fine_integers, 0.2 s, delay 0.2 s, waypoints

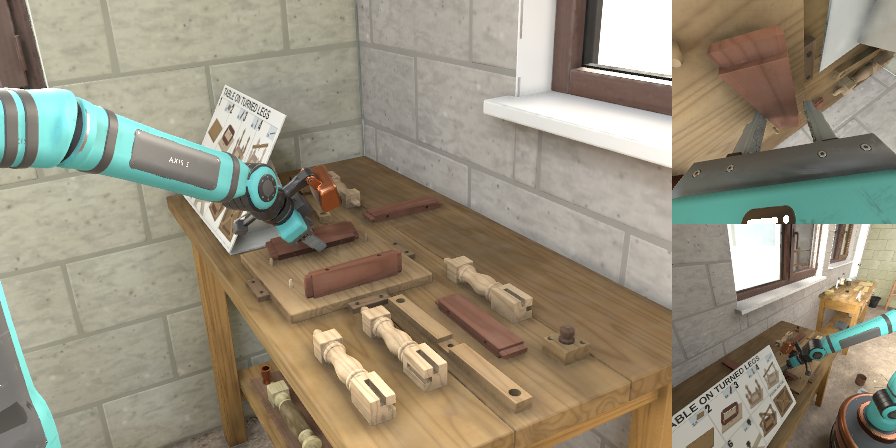R 557 414 50, 57 45 -69, -16 88 45, 53. Base. Camera 333 -767 570, 21 90 -39, 97 -25 -7
55678,41372,5011,-167,24248,6453,5291,0,0,0

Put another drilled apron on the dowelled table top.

55497,43034,4288,-1512,24487,2759,5391,22,-29,-7
